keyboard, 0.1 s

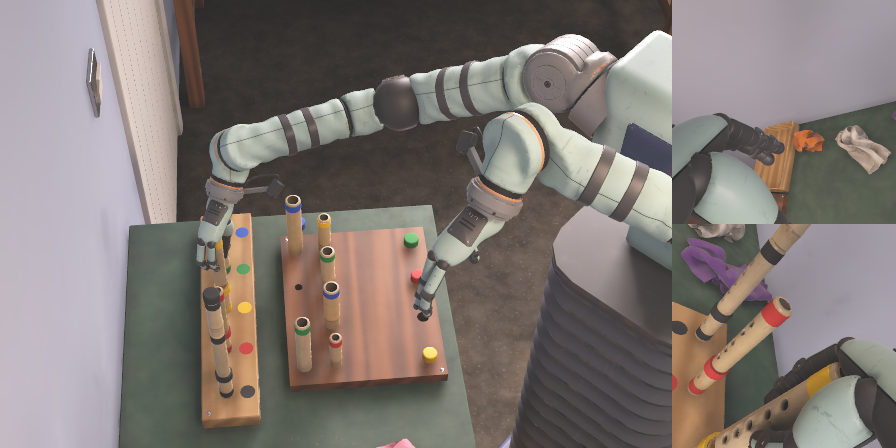R -219 1511 1181, -2 100 -8, -50 -8 -86, 17, tips 13 23 104, 20 53 105, 5 53 105. L 128 1071 803, 0 100 0, 69 0 73, 81, tips 13 10 103, 18 -89 104, 3 -90 105. Base. Camera 1668, -1 77 64, 100 1 0

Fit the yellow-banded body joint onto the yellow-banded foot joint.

R> a1 f5 x15 L> d1
